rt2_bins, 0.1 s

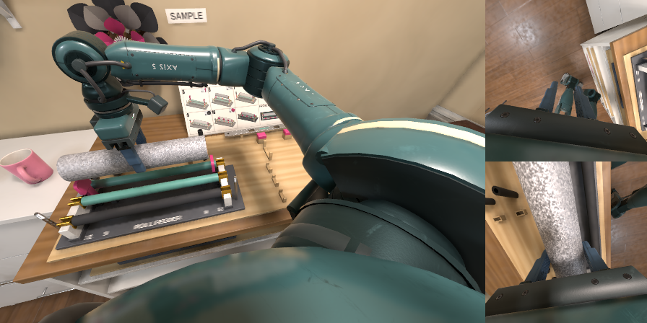R 467 -100 1010, 0 0 -100, -85 52 0, 60. L 331 331 1051, 0 0 -100, 34 -94 0, 32. Base. Head -45 45. Camera 87 -58 1295, 50 -50 -71, -71 -71 0

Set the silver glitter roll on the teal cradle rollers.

0 129 128 125 128 128 128 140 128 128 128 128 128 128 180 128 128 128 128 128
